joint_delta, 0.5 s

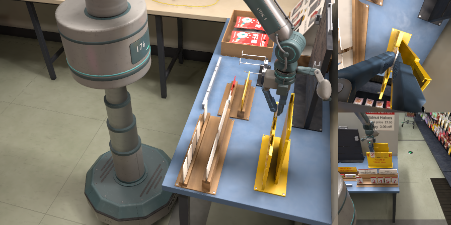R joints 4 71 67 -1 42 78, 711 -53 199, 0 -1 -100, 99 14 0, 2. Torso joints 437. Base. Camera 807 -1028 1044, -34 65 -67, 90 43 -4

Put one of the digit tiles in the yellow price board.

R500501499500501500520
